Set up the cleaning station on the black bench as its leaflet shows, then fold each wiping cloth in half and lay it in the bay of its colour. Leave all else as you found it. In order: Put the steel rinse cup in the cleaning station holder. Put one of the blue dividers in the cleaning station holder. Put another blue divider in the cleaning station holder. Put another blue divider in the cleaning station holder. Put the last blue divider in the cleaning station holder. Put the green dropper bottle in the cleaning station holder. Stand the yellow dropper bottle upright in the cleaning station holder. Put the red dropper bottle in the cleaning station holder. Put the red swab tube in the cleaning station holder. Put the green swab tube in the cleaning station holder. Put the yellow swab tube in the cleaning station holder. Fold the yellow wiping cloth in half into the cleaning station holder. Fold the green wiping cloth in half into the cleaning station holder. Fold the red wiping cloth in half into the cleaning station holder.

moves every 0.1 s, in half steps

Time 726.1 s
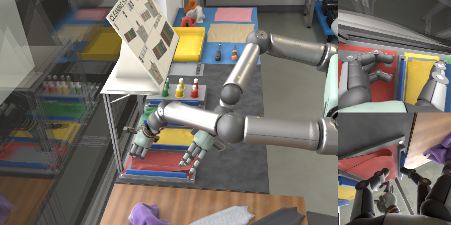C536 R502760530439577479488464407024t500478645i523602629m500520646r477603629e580674604 L447766561450581530513473595108t500598631i523489608m500473646r477489608e541693492

R515502532515500492500e504484495
R520504537517498491500e504482495
R521504542518498489500
R522506544521498488500
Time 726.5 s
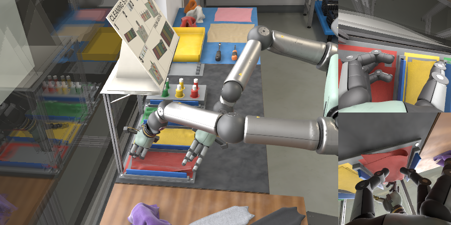C536 R506761538445583489486478403024t500478645i523602629m500520646r477603629e581670603 L447766561450581530513473595108t500598631i523489608m500473646r477489608e541693492

R522506542520498489500
R521506540518498489500
R517502532516498490500
R512500522510500495500
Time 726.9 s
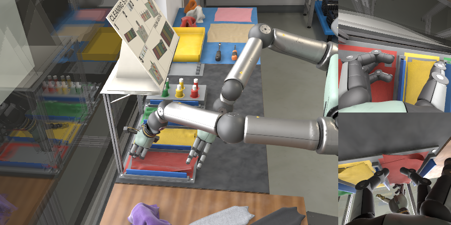C536 R510762546452588499487491401024t500478645i523602629m500520646r477603629e582667603 L447766561450581530513473595108t500598631i523489608m500473646r477489608e541693492

R507500511505500497500
R503500503
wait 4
R502500501
hold
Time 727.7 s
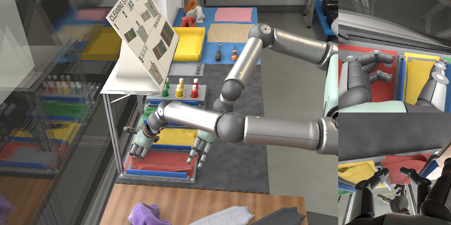C536 R510763547452588500487493401024t500478645i523602629m500520646r477603629e582667602 L447766561450581530513473595108t500598631i523489608m500473646r477489608e541693492

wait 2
Rt500504501i500496504m500499501r500496504
Rt500518502i500480515m500494502r500477517
Rt500539498i500442527m500495508r500442527
Rt500554486i500421523m500496509r500423523
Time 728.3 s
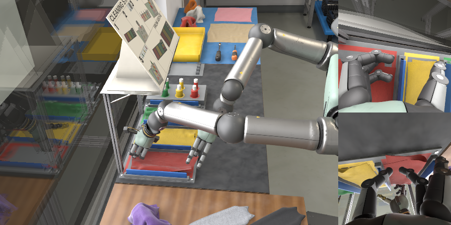C536 R510763547452588500487493401007t500493647i523581645m500517650r477580646e582667602 L447766561450581530513473595108t500598631i523489608m500473646r477489608e541693492

Rt500547482i500429511m500492505r500431510
Rt500531484m500492501
Rt500520487m500488499r500479498
Rt500511492i500492498m500490499r500492498
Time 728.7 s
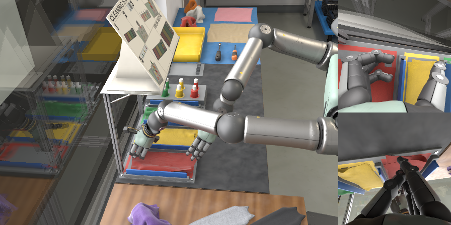C536 R510763547452588500487493401000t500521643i523513656m500531658r477513656e582667602 L447766561450581530513473595108t500598631i523489608m500473646r477489608e541693492

Rt500504495i500490492m500476491r500493492
Rt500492499i500495476m500476475r500494476
Rt500482501i500499461m500478459r500502460
Rt500482501i500509463m500487457r500508466
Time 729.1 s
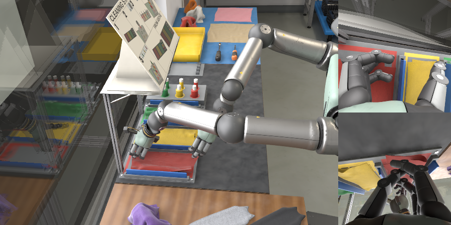C536 R510763547452588500487493401000t500517640i523500631m500527645r477501631e582667602 L447766561450581530513473595108t500598631i523489608m500473646r477489608e541693492

Rt500484503i500511478m500483465
Rt500494499m500495483
Rt500494500i500504497m500501495r500503497
Rr500502496
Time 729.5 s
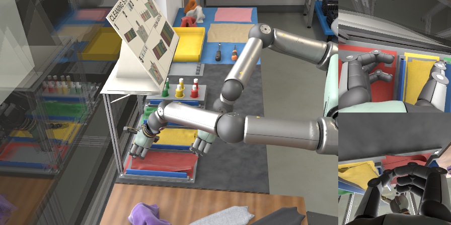C536 R510763547452588500487493401000t500503642i523510609m500513611r477510612e582667602 L447766561450581530513473595108t500598631i523489608m500473646r477489608e541693492

R502502501502500499500t500496502m500500498
R504510501507500498500t500499502
R505514504511500497500
R507514504513500498500m500499500
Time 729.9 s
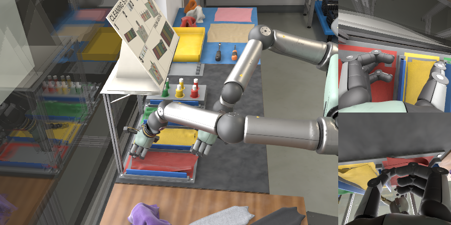C536 R511765547454589504487497401000t500499644i523511608m500513609r477511608e581668599 L447766561450581530513473595108t500598631i523489608m500473646r477489608e541693492

R507516504513500498500
R507518504511500497500t500501500m500498499e496506465
R505512504509500497500
hold
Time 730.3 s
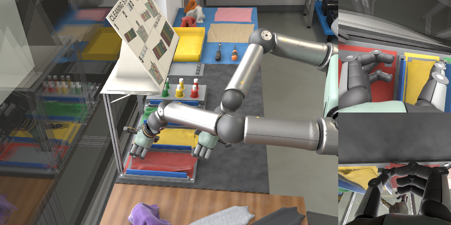C536 R512768548456589512487507401000t500499645i523511608m500511608r477511608e581668592 L447766561450581530513473595108t500598631i523489608m500473646r477489608e541693492

hold
hold
hold
R502502501
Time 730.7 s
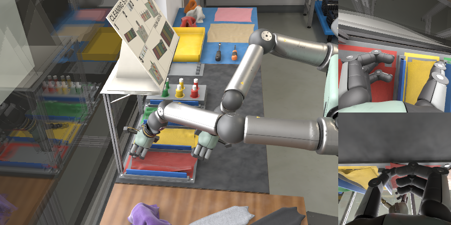C536 R512768548456589512487507401000t500500645i523511608m500511608r477511608e581668592 L447766561450581530513473595107t500598631i523489608m500473646r477489608e541693492

R501506502
R501506502
R501506502
R502504501
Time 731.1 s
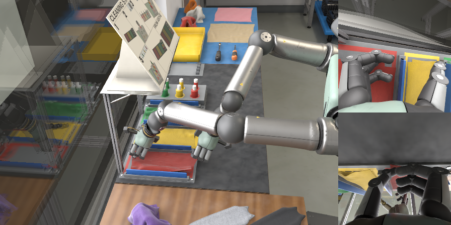C536 R512770548456589512487507401000t500500644i523511608m500511608r477511608e580669592 L447766561450581530513473595107t500598631i523489608m500473646r477489608e541693492

R502504501
R502498501t500500501 L504498501
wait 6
R502500501 L502500499
R502502501
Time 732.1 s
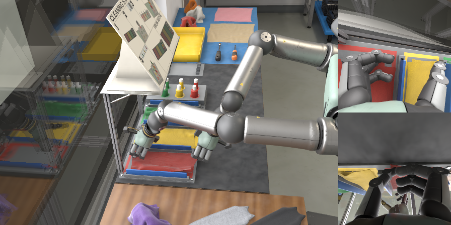C536 R512770548456589512487507401000t500501645i523511608m500511608r477511608e580669592 L447766561450581530513473595108t500598631i523489608m500473646r477489608e541693492

Rt500499501
L502502501
hold
L504502501
R501502502 L505502504
L506502506
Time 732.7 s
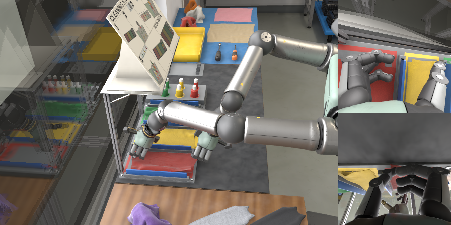C536 R512770548456589512487507401000t500501645i523511608m500511608r477511608e580669592 L447766561450581530513473595108t500598631i523489608m500473646r477489608e541694492

R501502504 L506500508
Rt500498501 L506502508
R499502504 L506502506
R499502504t500497501 L506500506
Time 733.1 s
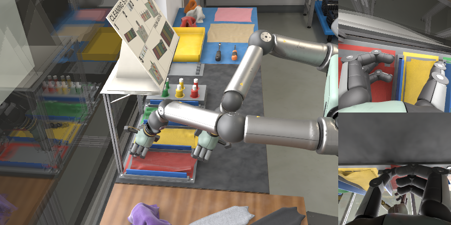C536 R511770549456589512487507401000t500501645i523511608m500511608r477511608e580669592 L448766562450581530513473595108t500598631i523489608m500473646r477489608e541693493

R499502504 L506500506
R498500506 L506502508
Rt500497501 L506502508
R501502504t500497501 L506500508
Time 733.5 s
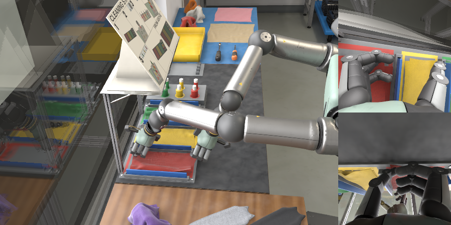C536 R511770549456589512487507401000t500500645i523511608m500511608r477511608e580670593 L448766563450581530513473595108t500598631i523489608m500473646r477489608e541693494

R501502504t500497501 L506500506
R501502504 L506500506
R501502504t500497502 L506502506
L505502506
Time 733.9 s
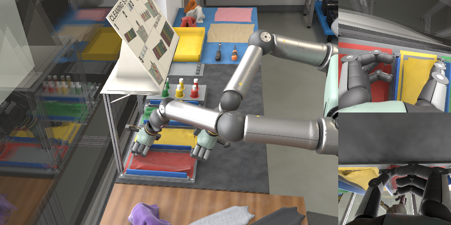C536 R511770550456589512487507401000t500500644i523511608m500511608r477511608e580670593 L449766564450581530513473595108t500598631i523489608m500473646r477489608e541693494

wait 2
Rt500496502
hold
L503500503
R499502504 L505500504
R498502506t500496503 L505502504502500501500
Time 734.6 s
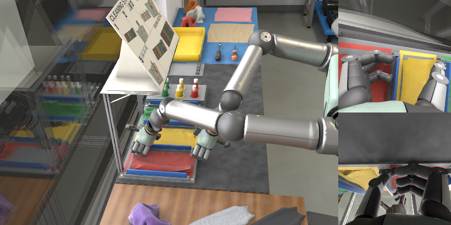C536 R511770550456589512487507401000t500500645i523511608m500511608r477511608e580670593 L449766564450581530513473595108t500598631i523489608m500473646r477489608e541693495

R498502506 L505500504504500499500
R499502504 L508500502504500499500
R498502506 L506502502504500499500
R498502506 L505502504504500499500
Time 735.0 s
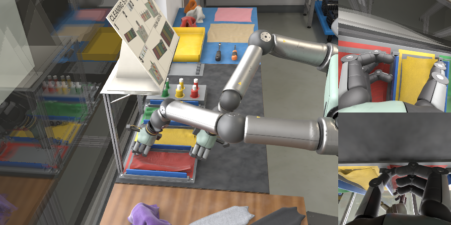C536 R510770550456589512487507401000t500500645i523511608m500511608r477511608e580670593 L450766565450581532513470595108t500598631i523489608m500473646r477489608e541694493

R498502506 L505502504504500499500
R497502503 L505500504504500499500
R497502503 L506500502
R499502504 L505502504504500499500
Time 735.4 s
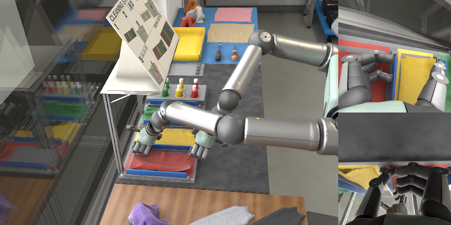C536 R509770551456589512487507401000t500500646i523511608m500511608r477511608e580670593 L450766565450580534513468594107t500598631i523489608m500473646r477489608e541694491

R498502506t500497501 L505502504
R498502506 L507500504504500499500
R498502506
L506502502504500499500
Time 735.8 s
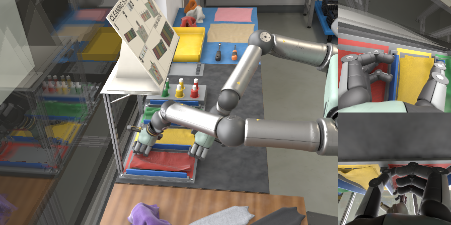C536 R509770552456589512487507401000t500500645i523511608m500511608r477511608e580670594 L451766566451579536512466593107t500598631i523489608m500473646r477489608e540694489

R499500504t500497501
L504502501
hold
hold
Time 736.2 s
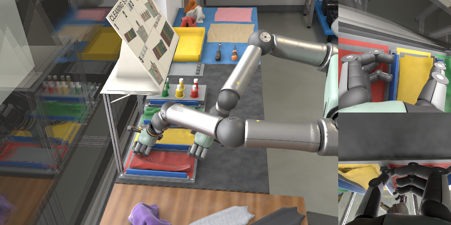C536 R508770552456589512487507401000t500500645i523511608m500511608r477511608e580670594 L451766566451579537512465593107t500598631i523489608m500474646r477489608e540694488

hold
R502496501 L504496501
R502490501 L504490499500500500500
R502482499498498501500t500498501 L505484497499500502500
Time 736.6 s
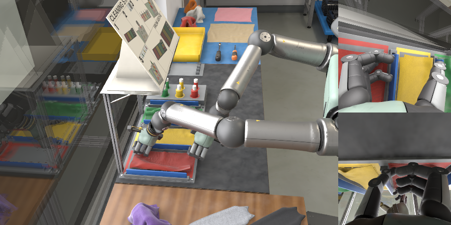C536 R508769552456589512487507401000t500498646i523511608m500511608r477511608e580670594 L451765566451579537512465593108t500598631i523489608m500472646r477489608e540694488

R506474495496498501500t500501500 L507478496497500503500
R506472494496500499500t500502499 L509478492497498503500
R506476494497500497500 L511480491496498505500
R504478493494500498500 L510484488496498507500
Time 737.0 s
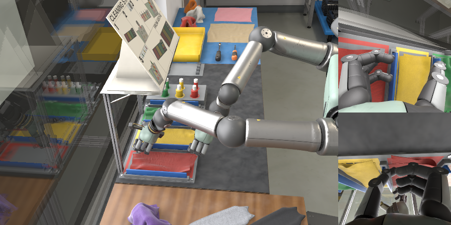C536 R509764550457590509488505401000t500499645i523511608m500511608r477511608e581667595 L452761564448578534513467594109t500598631i523489608m500471646r477489608e540691485

R504478493494500498500 L511486491496498507500
R507476492494500498500t500501500 L512486489496498507500
R507476492494500498500 L512486489494498506500
R507478492495500496500 L512486489494498506500
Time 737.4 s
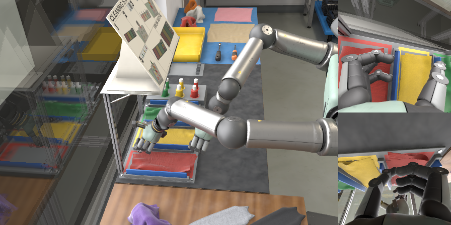C536 R509759548458591506488500401000t500500645i523511608m500511608r477511608e582665597 L454759561444577531513471595109t500598631i523489608m500471646r477489608e540688481

R507480492495500496500 L512486489496498507500
R505478491492500498500 L512488489496498507500
R505478491492500498500 L512488489494498506500
R507478492494500498500 L512486489494498506500
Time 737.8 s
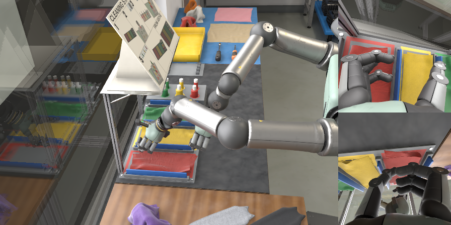C536 R510755546460592501488496401000t500500645i523511608m500511608r477511608e583663599 L456756559439575527513476596109t500598631i523489608m500471646r477489608e540686478

R507478492494500498500 L512486489496498507500
R506482494e502492499 L509490492496498505500
R503488497496500499500e501494496 L507494496497500503500
R502494499 L504496499
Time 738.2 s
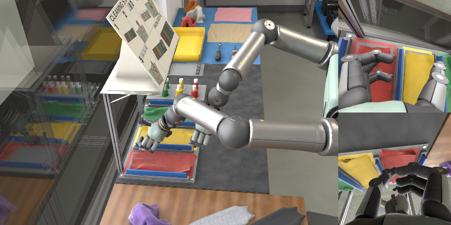C536 R511751544461592498488493401000t500500645i523511608m500511608r477511608e584661599 L458754557436573524513479597109t500598631i523489608m500471646r477489608e540685476

hold
L502496501
hold
hold
L504498501
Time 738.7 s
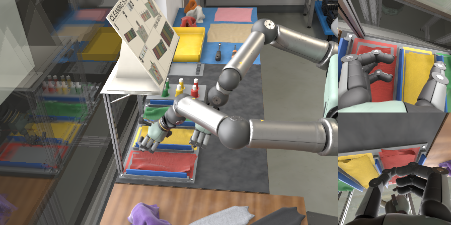C536 R511751544461592498487492401000t500500645i523511608m500511608r477511608e584661599 L458754556436573524513479597109t500598631i523489608m500471646r477489608e540684475

hold
R501502502502500501500 L503500503501502498500
R499506504504500501500 L502502507501504496500
R495512503505500504500 L501504511503508497500
R493514504505500506500 L502506513504510495500
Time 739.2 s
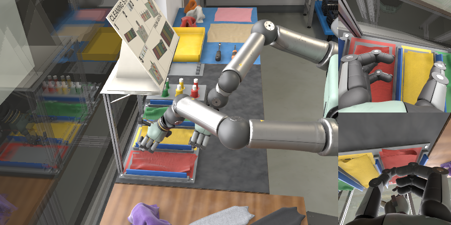C536 R510753544460592500488495401000t500500645i523511608m500511608r477511608e583662598 L458755558439574527516477596109t500598631i523489608m500471646r477489608e540685476

R493514504505500506500 L503506511504510493500
R493514504507500504500 L502504513504512493500
R494516505507500504500 L502506515504512495500
R494516505506500506500 L502506513504510495500
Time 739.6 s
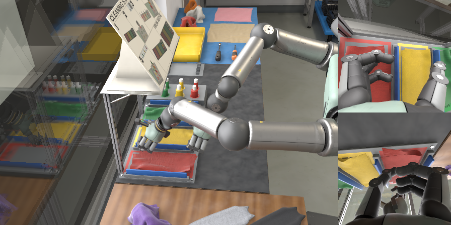C536 R508757545457590504488499401000t500500645i523511608m500511608r477511608e582664595 L457757561445576535522474594109t500598631i523489608m500471646r477489608e540687476

R492516506506500506500 L502506513504510493500
R493514504507500504500 L502506513504510493500
R494516505505500504500 L502508513502510492500
R494518505505502504500 L503508511502512492500
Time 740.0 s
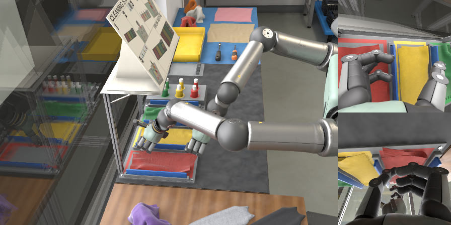C536 R505760546454589509488503401000t500500645i523511608m500511608r477511608e581666592 L458759564452578540528470591109t500598631i523489608m500471646r477489608e540688478

R494518505507500504500 L501510511502510492500
R495518503507500504500 L501512509502510492500
R494520505506500506500e490530491 L502512507502510492500
R497522503507500504500e491534495 L503514503502508492500
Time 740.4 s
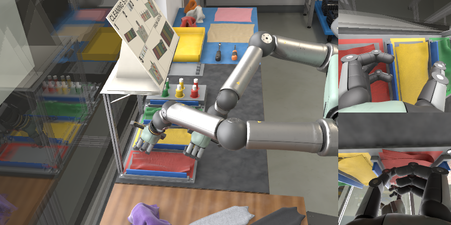C536 R504765547452586513487508401000t500500645i523511608m500511608r477511608e580670589 L457762566461580545533466588109t500598631i523489608m500471646r477489608e540690481

R499516504505500504500e491530495 L503512503502506494500
R499510502e494522498 L503506503501506496500
Re496514499
hold
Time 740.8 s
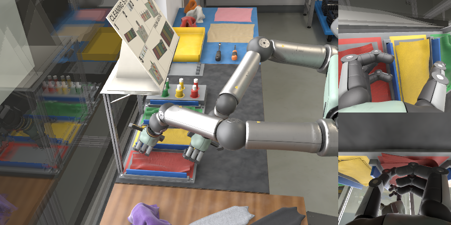C536 R503768547450585516487510401000t500500645i523511608m500511608r477511608e579674589 L458764566465581548536464586109t500598631i523489608m500471646r477489608e540692483

hold
L502498499
hold
R503498503 L502500499
hold
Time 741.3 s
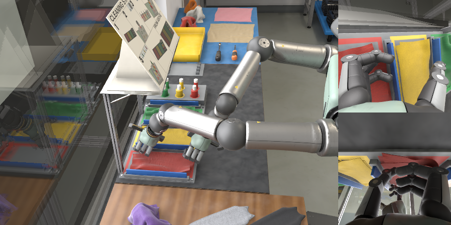C536 R503768548450585515487510401000t500500645i523511608m500511608r477511608e579674589 L457764566465581548536464586109t500598631i523489608m500471646r477489608e540692483

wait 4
R502500501
hold
R504500501
R504500501
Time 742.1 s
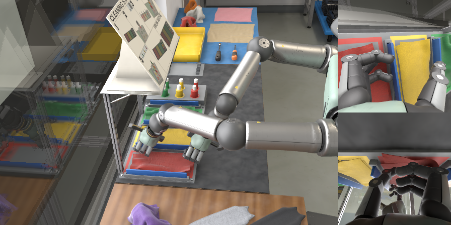C536 R503768547450585515487510401000t500500645i523511608m500511608r477511608e579675589 L457764566465581548536464586109t500598631i523489608m500471646r477489608e540692483

hold
R502500501
R502500501
R502500501
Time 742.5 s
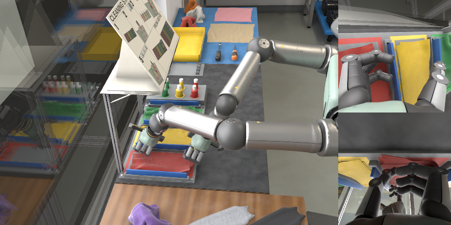C536 R503769547450585515487510401000t500500645i523511608m500511608r477511608e579675589 L457764566465581548536464586109t500598631i523489608m500471646r477489608e540692483

R501500502
R503500503
R504500501
hold
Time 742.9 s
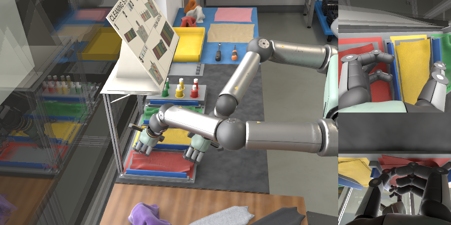C536 R503769547450585515487510401000t500500645i523511608m500511608r477511608e579675589 L457764566465581548536464586109t500598631i523489608m500471646r477489608e540692483

hold
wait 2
L504502501
R501500502 L504504501
L502504499
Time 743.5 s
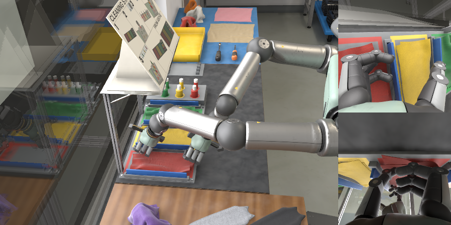C536 R503769547450585515487510401000t500500645i523511608m500511608r477511608e578675589 L458765566465581548536464586109t500598631i523489608m500471646r477489608e540692483

L502504499
L504504501
R504500501 L504504501
L504504501
